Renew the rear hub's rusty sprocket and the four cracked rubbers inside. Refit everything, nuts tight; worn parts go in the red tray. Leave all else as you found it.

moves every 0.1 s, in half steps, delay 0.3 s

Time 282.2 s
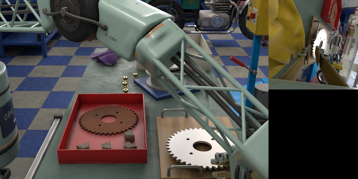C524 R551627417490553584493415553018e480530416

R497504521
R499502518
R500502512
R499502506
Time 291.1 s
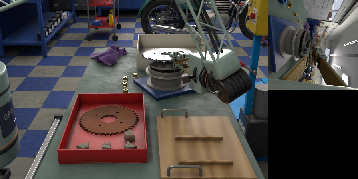C524 R538605555463507593497400507005e507499490

R500498498
R497498496506502501500
R497500496
R498502498
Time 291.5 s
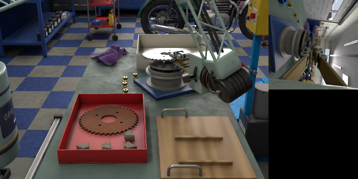C524 R538605555462506592498400506005e508500490

R500504500
R500504500
R500504500
hold
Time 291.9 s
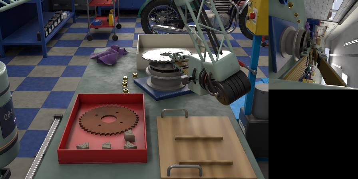C524 R538606554463506593497400506005e508501489

hold
hold
hold
hold
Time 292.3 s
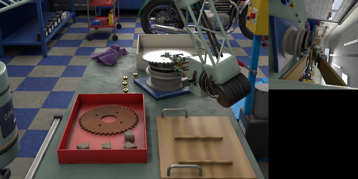C524 R538607554463506593497400505005e508502489

R496494501
hold
hold
hold
R500492500496498501500
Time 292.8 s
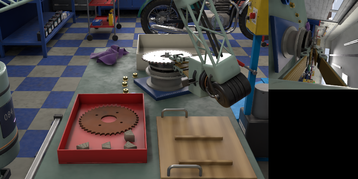C524 R538607554463506593497400506005e508501489

R500492500483500494514
R499486494485500494500
R502486486
R511496476
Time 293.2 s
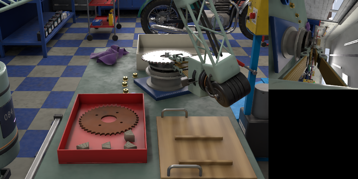C524 R538607554463510592497400509005e506497490

R512498472
R513496468
R512500470
R509504476
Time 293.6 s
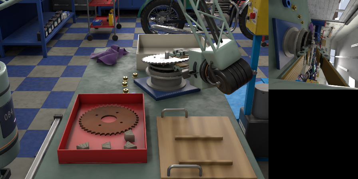C524 R539605552463516592494401515021e505494488

R506510485502500500500
R503516491
R501518496
R502520498
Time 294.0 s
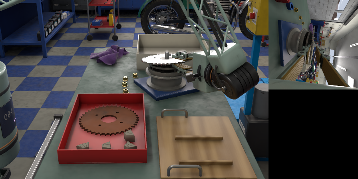C524 R541606547463515592494401514021e505497485

R502518498
R502516498
R501512494
R506508483
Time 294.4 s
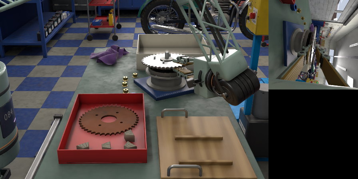C524 R541610546463515592494401514021e507501485

R511504468
R516502459
R516500461
R509498476
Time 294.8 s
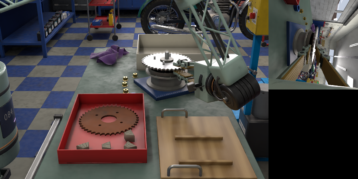C524 R542612544463515592494401513020e507504482

hold
hold
hold
R494476499490498487500
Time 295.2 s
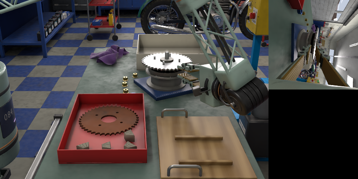C524 R545612537463515592494401514020e507505479

R488454498478496475500
R481434497471494466508
R474446500469492466500
R461458508469490466500
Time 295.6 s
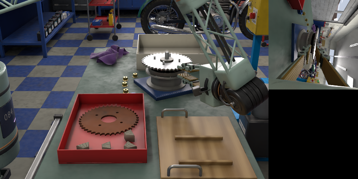C524 R544611537463517591492401515020e506503480

R448464516467490469500
R442474519467488469500
R433482522465484469500
R427492525465482469500
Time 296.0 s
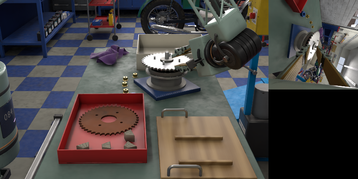C524 R537599538468545583466413535028e489467488

R416502533461482469500
R406514536459478468500
R401526541455476466500
R405540538453474467500
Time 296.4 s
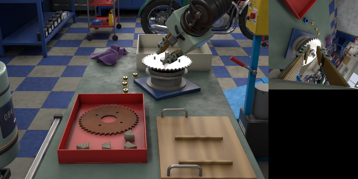C524 R523596543474569568445432548028e471443501

R412550535453474471500
R427558529454474475500
R441562523456476478500
R458558518461478484500
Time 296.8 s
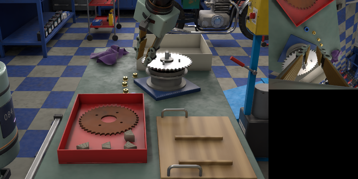C524 R504603550485590541424463553028e452426520

R475550510470482488500
R489544506474486492500
R490542503478488491500
R495530505485492492500
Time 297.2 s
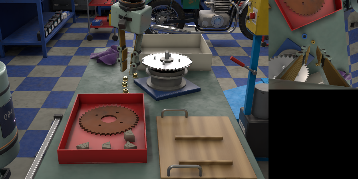C524 R493615555495599513412490547028e449424537

hold
hold
hold
hold
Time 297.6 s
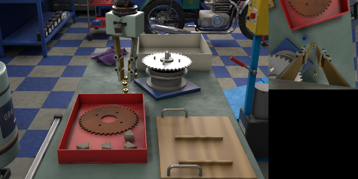C524 R491622556500600501409500541028e451427544

hold
R498520500500506500500
R498538500500514500500
R498546500500516500500
R498536500500512500500
